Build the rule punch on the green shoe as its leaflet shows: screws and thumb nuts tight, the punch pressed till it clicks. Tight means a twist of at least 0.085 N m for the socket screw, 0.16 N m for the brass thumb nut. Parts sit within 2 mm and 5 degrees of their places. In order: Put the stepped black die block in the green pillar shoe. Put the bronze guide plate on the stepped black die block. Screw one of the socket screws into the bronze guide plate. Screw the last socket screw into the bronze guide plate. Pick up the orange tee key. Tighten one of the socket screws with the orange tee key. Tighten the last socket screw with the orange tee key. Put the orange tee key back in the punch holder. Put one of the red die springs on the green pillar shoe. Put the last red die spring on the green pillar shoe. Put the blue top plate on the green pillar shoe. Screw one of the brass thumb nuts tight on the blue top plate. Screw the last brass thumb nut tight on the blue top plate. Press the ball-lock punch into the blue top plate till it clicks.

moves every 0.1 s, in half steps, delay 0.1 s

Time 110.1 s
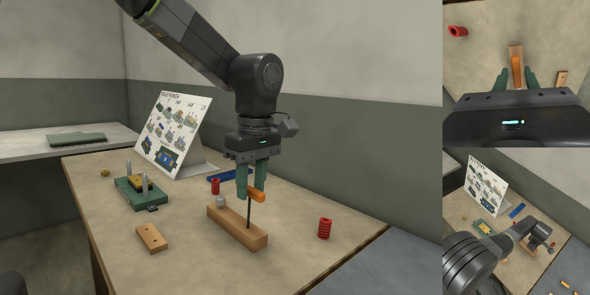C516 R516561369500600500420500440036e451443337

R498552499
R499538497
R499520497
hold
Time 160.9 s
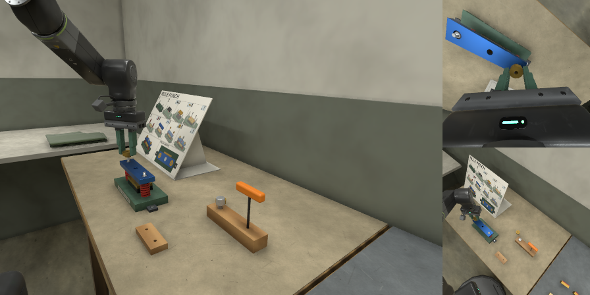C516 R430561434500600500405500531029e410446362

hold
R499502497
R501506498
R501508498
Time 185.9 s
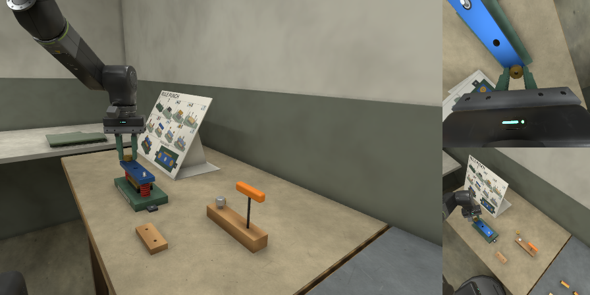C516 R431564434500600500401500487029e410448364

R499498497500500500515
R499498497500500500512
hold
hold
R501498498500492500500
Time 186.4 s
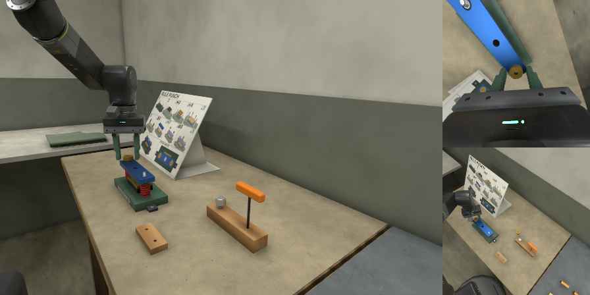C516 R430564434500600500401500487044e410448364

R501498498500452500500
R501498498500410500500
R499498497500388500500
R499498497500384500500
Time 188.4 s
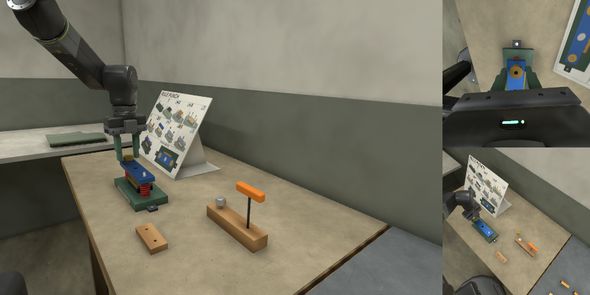C516 R431564434500600500565500576041e410447364

R499498497501386498500
R499498497500394500500
R501498498500432500500
hold
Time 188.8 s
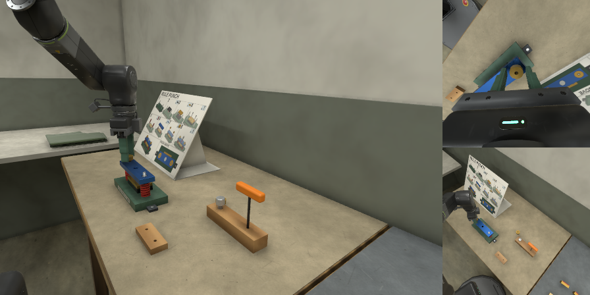C516 R431564434500600500492500600041e410448364

R499498497500496500500
hold
hold
R501498498500500500460
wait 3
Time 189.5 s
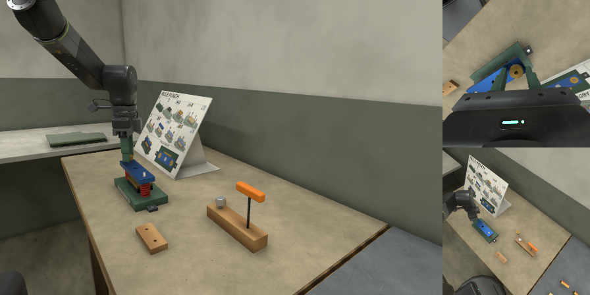C516 R431564434500600500487500599041e410448364

hold
hold
R499500497500508500500
R499500497500548500500
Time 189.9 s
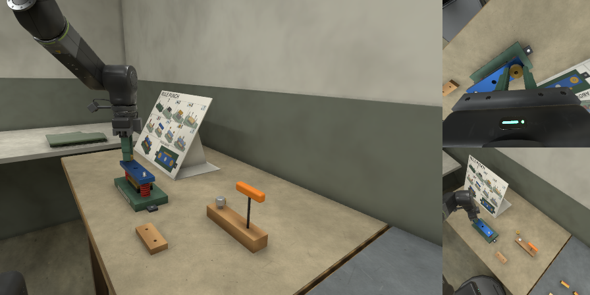C516 R431564434500600500487500599029e410448364

R499500497500590500500
R499500497500610500500
R499500497500614500500
R499500497500616500500
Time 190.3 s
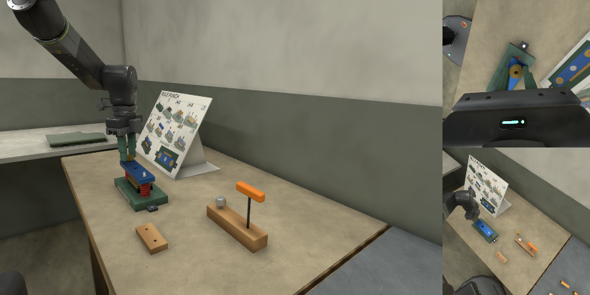C516 R431564434500600500541500591029e410448364

R499500497500616500500
R499500497500616500500
R499500497500614500500
R501500498500614500500
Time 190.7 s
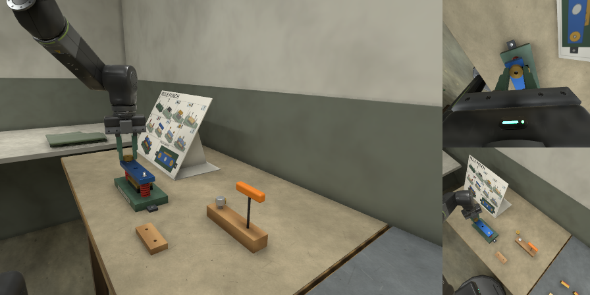C516 R431564434500600500596500529029e410448364

R501500498500616500500
R501500498500616500500
R501500498500614500500
R501500498500614500500
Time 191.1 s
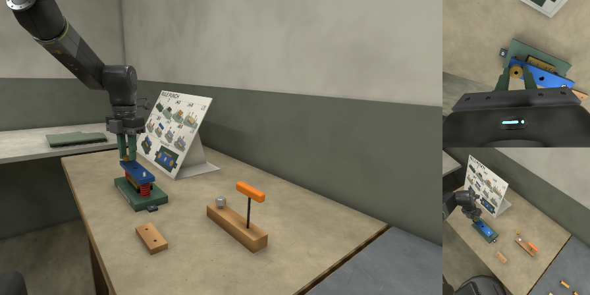C516 R431564434500600500585500447029e410448364

R501500498500616500500
R501500498500616500500
R501500498500614500500
R501500498500614500500
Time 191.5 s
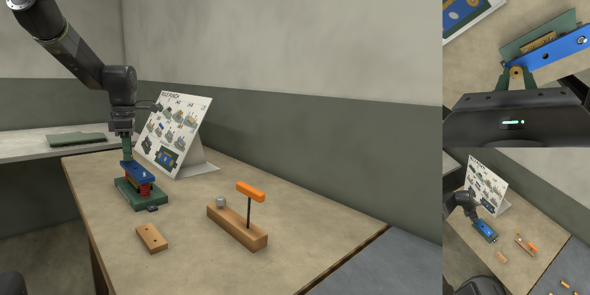C516 R430564434500600500505500400029e410448364

R501500498500612500500
R501500498500596500500
R501500498500576500500
R499500497500560500500
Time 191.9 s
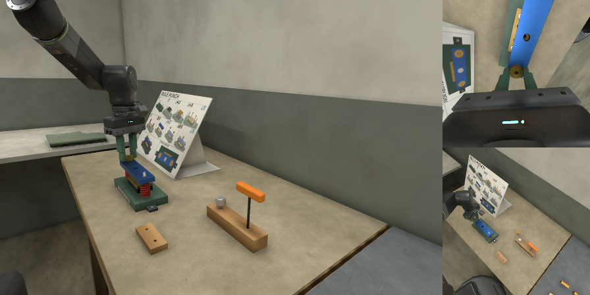C516 R431564434500600500440500420029e410448364

R499500497500550500500
R499500497500542500500
R499500497500534500500
R499498497500520500500
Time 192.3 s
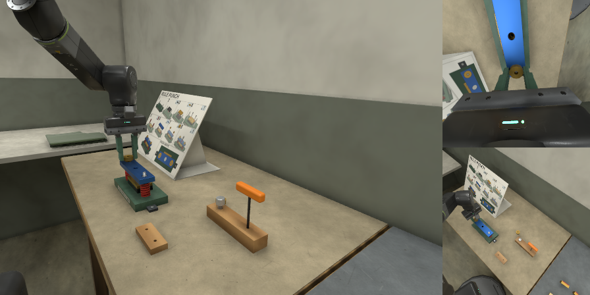C516 R431564434500600500414500450030e410448364

hold
hold
R501498498500500500523
hold
hold
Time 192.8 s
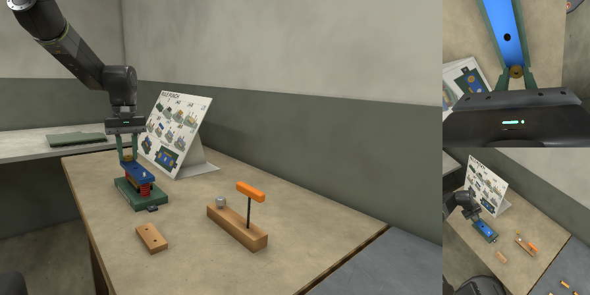C516 R431564434500600500411500454029e410448364

hold
hold
R499500497
R499496497
R500478496500498500500
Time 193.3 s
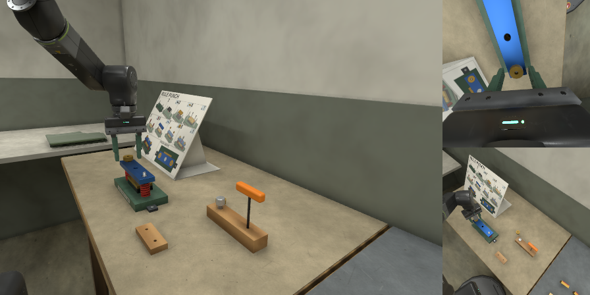C516 R431564434500600500411500454052e410448364

R507460495502490501500
R533456486502470501500
R560462473500450500500
R582478465500430500500
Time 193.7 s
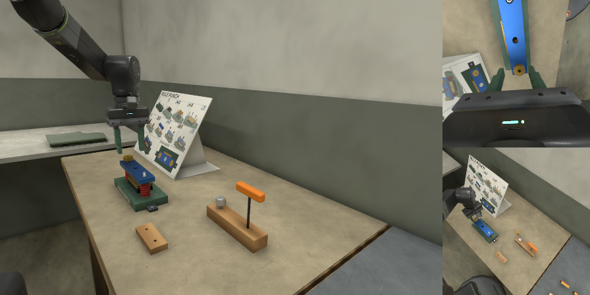C516 R435557432500600500419500441052e411445360

R591496462500416500500
R591508462498408499500
R588512463499404497500
R584514466501402498500
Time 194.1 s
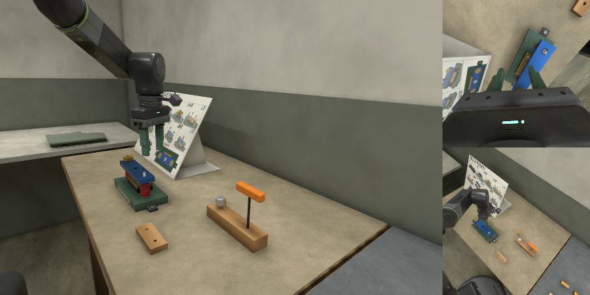C516 R457557424500600500478500402052e421444357

R580514466500402500500
R580514466500402500500
R580514466500402500500
R582514465501404498500
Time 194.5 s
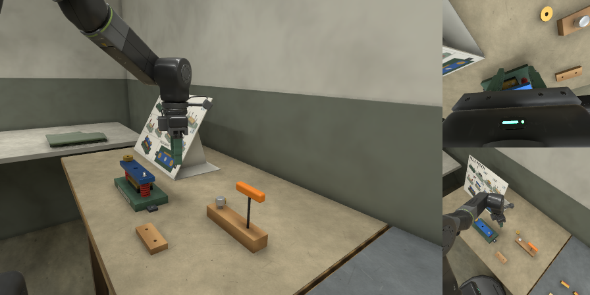C516 R472560418499600500540500408052e428445357

R583516463501404498500
R586522462499404497500
R587530465499410497500
R574540467500424500500
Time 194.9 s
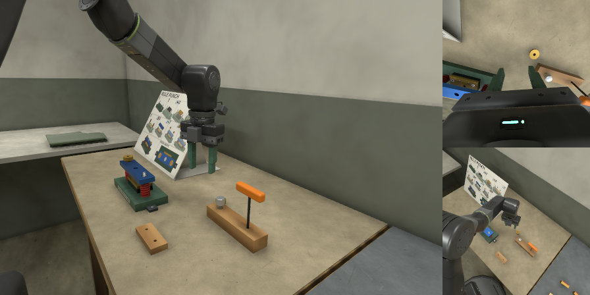C516 R491564411500600500590500457052e438449357

R557546474500442500500
R534542484501464498500
R513532493501482498500
R502516496
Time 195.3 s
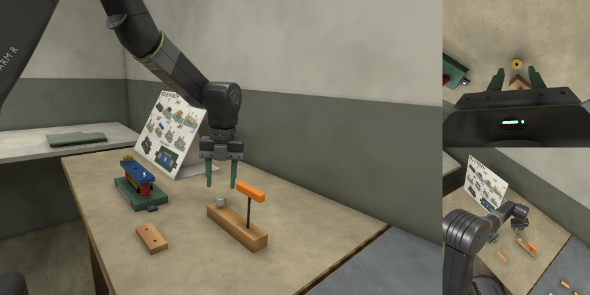C516 R502574407500600500600500492052e448455360

hold
hold
hold
R499520497
R498540499500498500500
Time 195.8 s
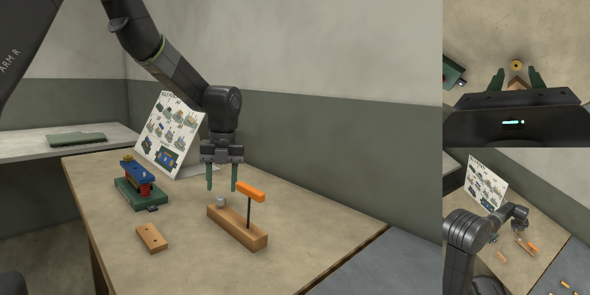C516 R502575407500600500600500494052e449456361

R498544499
R499534497
R497518496
hold
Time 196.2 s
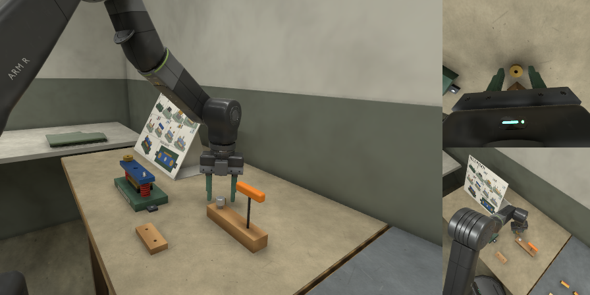C516 R502583407500600500600500494052e451460364

hold
R499498497
R499498497500500500460
R499498497500500500460
R499498497500500500460
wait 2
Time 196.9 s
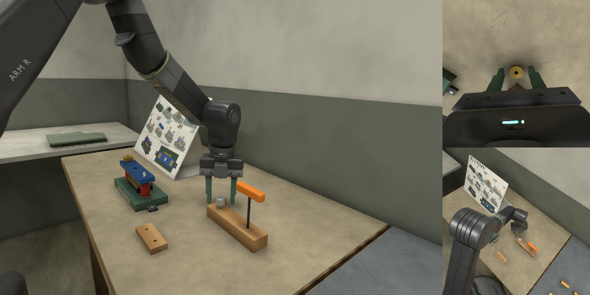C516 R502584407500600500600500494046e451460364

R499498497500500500465
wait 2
R498496499
R496480500501492498500
R488460498501480498500
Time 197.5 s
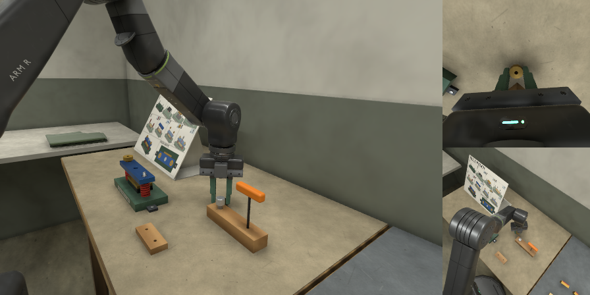C516 R501584407500600500600500495029e451460364

R468442496500460500500
R446436498500438500500
R430438499500420500500
R424446498500410500500
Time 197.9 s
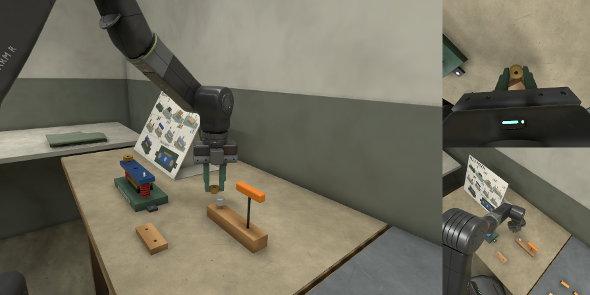C516 R495574407500600500597500523029e445453360

R421452498499406502500
R421458498499404502500
R422460497500404500500
R422462497500404500500
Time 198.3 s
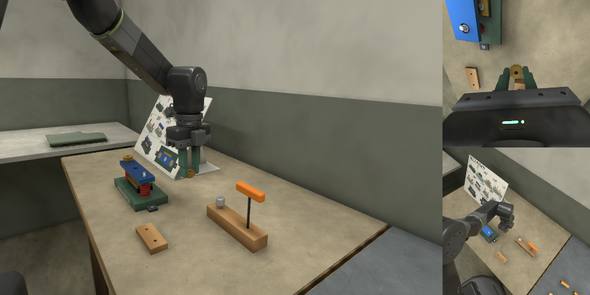C516 R479564407500600500560500580029e433444353

R415462497500406500500
R412468498500410500500
R415486497499422502500
R428506498499440502500
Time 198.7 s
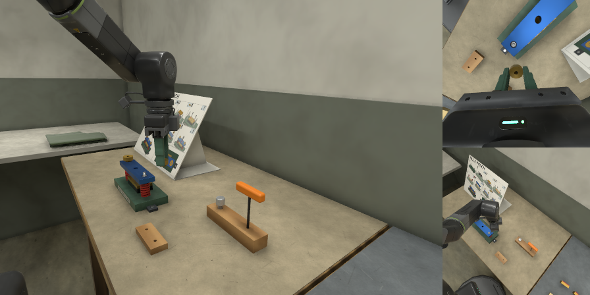C516 R461556407501600500494500600029e422438346

R458522498502464501500
R485526499502484501500
R497518496
hold
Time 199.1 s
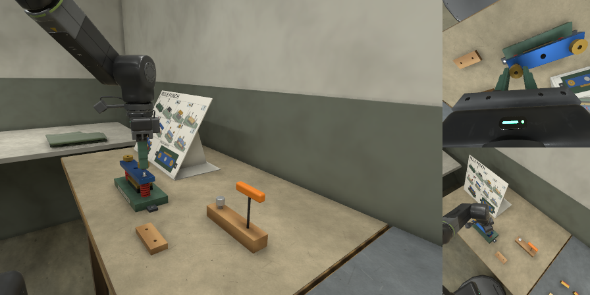C516 R451560406500600500464500593029e418438347

R499498497500500500500
hold
R500500500
R500502500
R501506498
